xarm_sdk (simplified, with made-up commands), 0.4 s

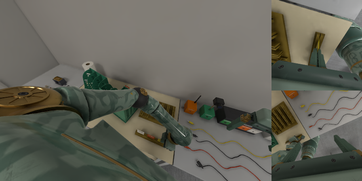R 407 -234 386, 0 0 -100, 0 -100 0, 110. L 317 -7 69, -5 26 -97, -97 -24 -1, 1. Base. Head 36 48. Camera 87 46 741, 54 39 -74, 59 -81 0
right.set_servo_cartesian([406.7, -234.3, 386.1, -180.0, 0.1, 0.0])
right.set_gripper_position(850)
left.set_servo_cartesian([317.0, -7.1, 69.1, -179.2, 15.2, -76.0])
left.set_gripper_position(6)
base.move(0.0, 0.0, 0.0)
head.move(36.0, 48.0)

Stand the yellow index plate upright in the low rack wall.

right.set_servo_cartesian([406.9, -234.2, 386.1, -180.0, 0.0, 0.0])
left.set_servo_cartesian([318.1, -6.5, 88.5, -179.0, 15.1, -75.9])
left.set_gripper_position(2)
